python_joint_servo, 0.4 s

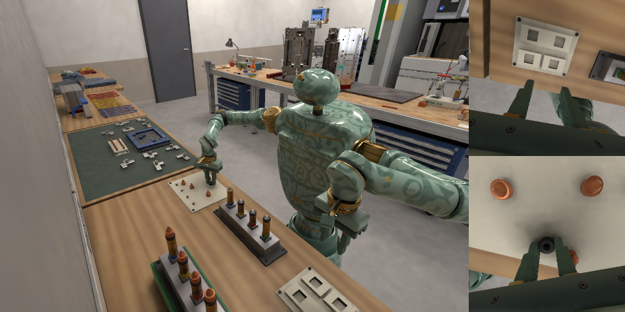R joints 72 73 -70 125 112 -106 54, 404 -329 16, 1 0 -100, 51 -86 0, 24. L joints 126 69 -94 114 154 -130 94, 424 339 209, 0 -1 -100, 1 -100 1, 40. Torso joints 263. Base. Camera 865 565 700, -49 -73 -48, -82 57 -2
right.servo_j([1.260, 1.275, -1.222, 2.175, 1.961, -1.855, 0.936])
right.gripper.move(0.024)
left.servo_j([2.196, 1.212, -1.645, 1.997, 2.681, -2.268, 1.642])
left.gripper.move(0.040)
torso.move(0.263)
base.move(0.000, 0.000, 0.000)

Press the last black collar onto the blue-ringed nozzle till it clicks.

right.servo_j([1.317, 1.219, -1.229, 2.189, 2.022, -1.929, 1.038])
right.gripper.move(0.001)
left.servo_j([2.195, 1.213, -1.644, 1.996, 2.680, -2.268, 1.640])
